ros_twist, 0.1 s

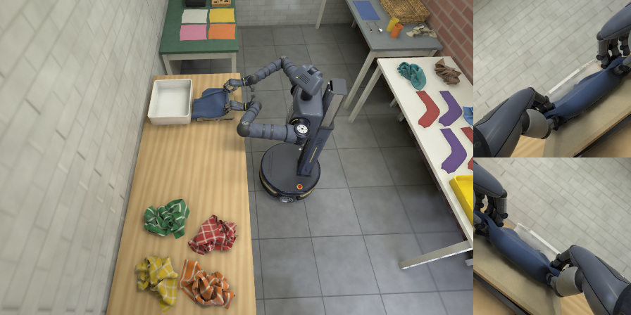R 589 -217 65, 64 22 -73, 69 25 68, 0, tips 17 46 121, 20 61 125, 4 60 125, -13 56 122, -28 56 109. L 557 -43 64, 68 2 -73, -73 -2 -68, 0, tips 17 -46 121, 22 -62 126, 3 -60 126, -12 -58 120, -28 -56 110. Base. Camera 304 1188 1423, 8 -52 -85, -99 -14 -1

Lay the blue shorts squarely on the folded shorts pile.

right_twist: {linear: {x: -0.014, y: -0.004, z: -0.006}, angular: {x: 0.00, y: 0.00, z: 0.00}}
right_gripper: {position: 0.000}
right_thumb: {thumb_x: 0.000, thumb_y: 0.000, thumb_z: 0.000}
right_index: {index_x: 0.000, index_y: 0.000, index_z: 0.000}
right_middle: {middle_x: 0.000, middle_y: 0.000, middle_z: 0.000}
right_ring: {ring_x: 0.000, ring_y: 0.000, ring_z: 0.000}
right_little: {little_x: 0.000, little_y: 0.000, little_z: 0.000}
left_twist: {linear: {x: -0.017, y: -0.004, z: -0.006}, angular: {x: 0.00, y: 0.00, z: 0.00}}
left_gripper: {position: 0.000}
left_thumb: {thumb_x: 0.000, thumb_y: 0.000, thumb_z: 0.000}
left_index: {index_x: 0.000, index_y: 0.000, index_z: 0.000}
left_middle: {middle_x: 0.000, middle_y: 0.000, middle_z: 0.000}
left_ring: {ring_x: 0.000, ring_y: 0.000, ring_z: 0.000}
left_little: {little_x: 0.000, little_y: 0.000, little_z: 0.000}
cmd_vel: {linear: {x: 0.000, y: 0.000}, angular: {z: 0.00}}
